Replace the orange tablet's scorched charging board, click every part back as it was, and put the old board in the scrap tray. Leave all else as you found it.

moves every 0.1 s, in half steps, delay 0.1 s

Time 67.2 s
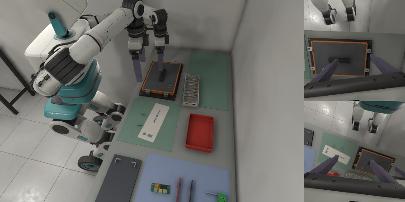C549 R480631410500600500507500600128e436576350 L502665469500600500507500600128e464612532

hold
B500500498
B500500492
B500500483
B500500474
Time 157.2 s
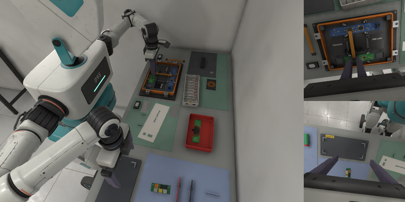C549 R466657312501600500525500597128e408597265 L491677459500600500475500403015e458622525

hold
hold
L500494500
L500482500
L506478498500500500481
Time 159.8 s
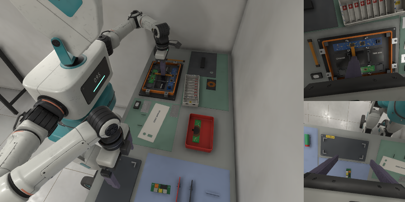C549 R466657312500600500525500597128e408597265 L505676455500600500475500403000e469623520

L501470504500500500522
L504462520
L507460540
L510474566
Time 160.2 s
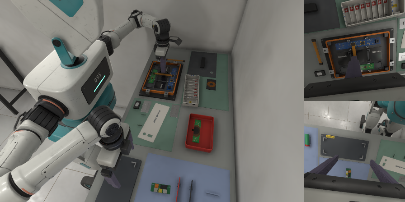C549 R466657312500600500525500597128e408597265 L505670457500600500475500403000e469622520

L514490585
L515498596
L515502598
L515516598
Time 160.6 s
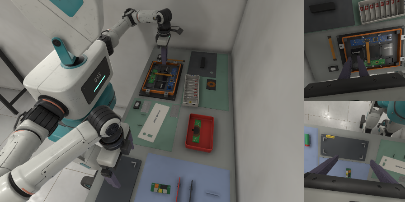C549 R466657312500600500525500597128e408597265 L508667474499600499475499403022e457622526

L515530591
L512540573502498499500
L508540550
L505524526
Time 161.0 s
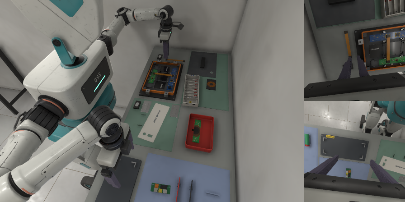C549 R466657312500600500525500597128e408597265 L511673494499600499476499403022e447621529

L502508508
hold
hold
hold
L500514500
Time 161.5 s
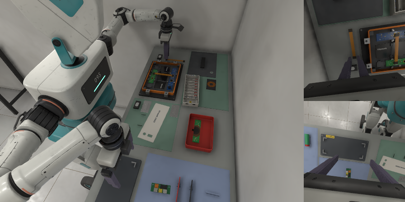C549 R466657312500600500525500597128e408597265 L512676497499600500476500403022e445621529

L500526500
L500524500
L499516498
L499508498
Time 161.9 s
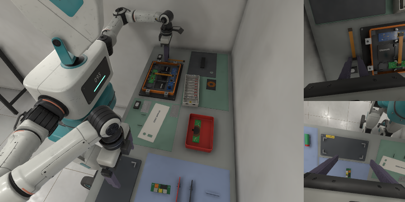C549 R466657312500600500525500597128e408597265 L512680497499600500476500403022e445621529

L500504500
hold
L500500500500500500478
hold
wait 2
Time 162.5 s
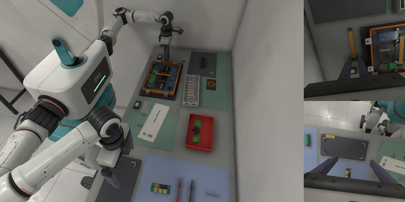C549 R466657312500600500525500597128e408597265 L512681497500600500476500403022e444621529

hold
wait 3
L500494500
L500488500
L500476500e504506501
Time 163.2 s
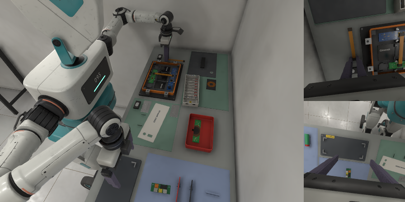C549 R466657312500600500525500597128e408597265 L512680497500600500476500403015e444621529

L499464496e506506500
L491456484e510504499
L484456465
L472462439
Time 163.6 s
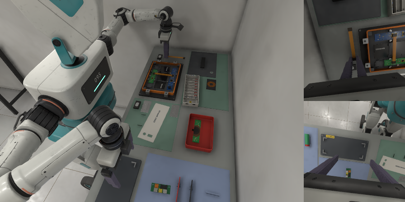C549 R466657312500600500525500597128e408597265 L511673495500600500476500403015e446622529

L463472419
L458484412
L457494413
L457500413
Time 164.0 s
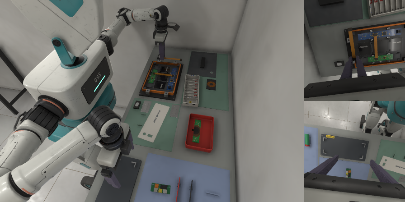C549 R466657312500600500525500597128e408597265 L503666480500600501476501403015e451622528

L458504410
L458512410
L459520414
L468528432
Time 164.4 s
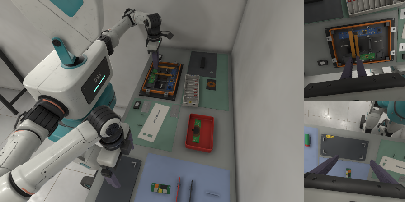C549 R466657312500600500525500597128e408597265 L494667460500600501476501403015e462621524

L478532452
L489520476498502501500
L496506493
hold
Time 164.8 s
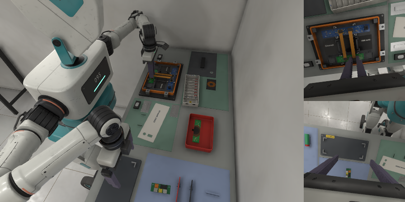C549 R466657312500600500525500597128e408597265 L489673449500600500475500403015e470622520

hold
L502512499500498500500
L500520500
L500518500
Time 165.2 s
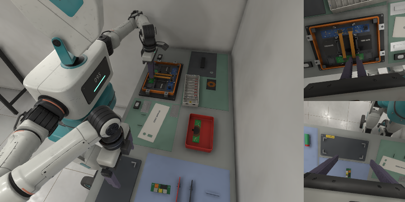C549 R466657312500600500525500597128e408597265 L489674449500600500476500403015e470623520

L500510500
hold
L500502500
hold
